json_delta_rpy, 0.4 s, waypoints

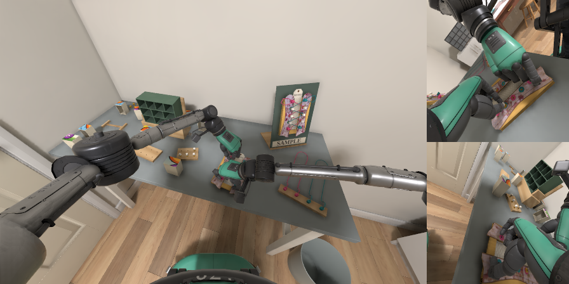R 394 -52 13, 3 -2 -100, 60 80 1, 35, tips 15 12 111, 15 82 112, 7 43 75, -10 40 66, -21 39 59. L 500 -73 40, 5 -10 -99, 56 82 -5, 0, tips 15 -40 124, 16 -53 126, 7 -44 73, -10 -40 65, -21 -40 59. Base. Head 0 41. Camera 118 1 538, 69 0 -72, 0 -100 0

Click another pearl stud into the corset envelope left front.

{"right": {"position": {"x": -0.5, "y": -2.0, "z": -4.3}, "rotation": {"roll": -0.5, "pitch": 0.6, "yaw": 0.0}, "grip": 0.29, "thumb": {"thumb_x": 1.5, "thumb_y": 5.5, "thumb_z": -3.5}, "index": {"index_x": 1.5, "index_y": -6.5, "index_z": -3.5}, "middle": {"middle_x": 0.0, "middle_y": 0.0, "middle_z": 0.1}, "ring": {"ring_x": -0.1, "ring_y": 0.1, "ring_z": -0.3}, "little": {"little_x": 0.3, "little_y": 0.0, "little_z": 0.1}}, "left": {"position": {"x": 0.2, "y": 0.0, "z": -7.6}, "rotation": {"roll": 0.3, "pitch": 0.2, "yaw": -0.1}, "grip": 0.01, "thumb": {"thumb_x": 1.4, "thumb_y": -5.6, "thumb_z": -1.7}, "index": {"index_x": 1.6, "index_y": 7.7, "index_z": -2.6}, "middle": {"middle_x": 0.0, "middle_y": 0.0, "middle_z": -4.3}, "ring": {"ring_x": 0.0, "ring_y": 0.0, "ring_z": -3.4}, "little": {"little_x": 0.2, "little_y": 0.0, "little_z": -2.8}}, "base": {"forward": 0.0, "left": -0.5, "turn_left": 0.0}}
